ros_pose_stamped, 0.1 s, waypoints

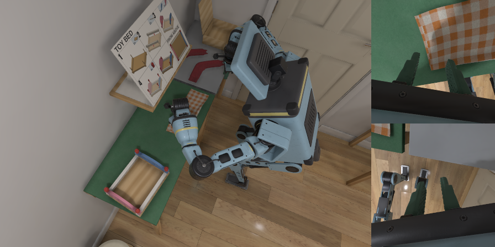R 395 -155 894, 0 0 -100, 41 -91 0, 26. L 509 276 847, -1 0 -100, -43 -90 0, 46. Base. Camera 287 863 1965, 15 -48 -86, -91 -40 6
right_pose: {position: {x: 0.3950, y: -0.1554, z: 0.8942}, orientation: {x: -0.978, y: -0.210, z: 0.002, w: 0.001}}
right_gripper: {position: 0.0262}
left_pose: {position: {x: 0.5086, y: 0.2764, z: 0.8470}, orientation: {x: -0.976, y: 0.220, z: 0.003, w: 0.001}}
left_gripper: {position: 0.0464}
base: {forward: 0.0000, left: 0.0000, turn_left: 0.000}

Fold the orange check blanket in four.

right_pose: {position: {x: 0.3829, y: -0.1871, z: 0.9013}, orientation: {x: -0.996, y: -0.094, z: 0.004, w: -0.001}}
left_pose: {position: {x: 0.5204, y: 0.2763, z: 0.8448}, orientation: {x: -0.995, y: 0.104, z: 0.001, w: -0.001}}
base: {forward: 0.0001, left: -0.0004, turn_left: 0.000}
